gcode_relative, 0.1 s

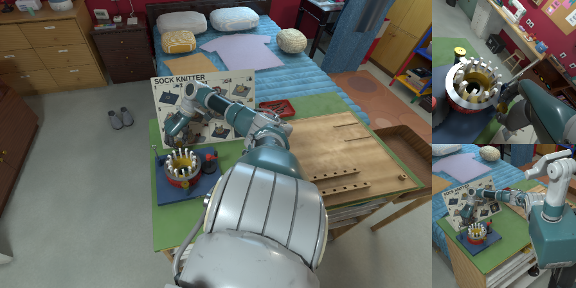R 399 -535 96, 1 0 -100, 59 80 1, 18, tips 15 31 124, 24 62 126, 6 64 125, -10 43 56, -22 42 51. Base. Head -70 50. Camera 79 -79 740, 22 -60 -77, -94 -34 0

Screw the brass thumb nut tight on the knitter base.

G91 G1 X0.0 Y0.0 Z0.0 A0.1 B0.1 C-6.9 S2.4
M100 (thumb) 0.6 1.7 -0.8
M100 (middle) 0.3 -1.1 0.0
M100 (base) 0.0 0.1 0.0
